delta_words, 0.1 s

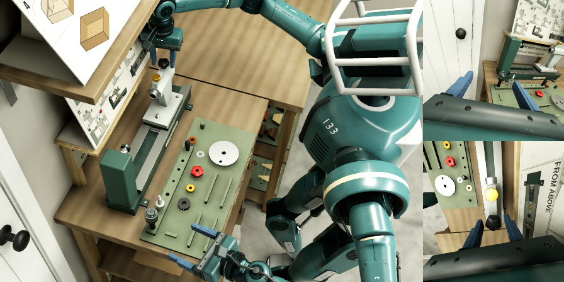R -103 1051 1061, -1 100 -1, -98 -1 17, 45. L -21 1127 520, -81 26 52, 54 1 84, 86. Base. Camera 1324, 3 80 59, 100 -4 0

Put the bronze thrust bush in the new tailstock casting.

R up 6 tipaway 0 B500500500
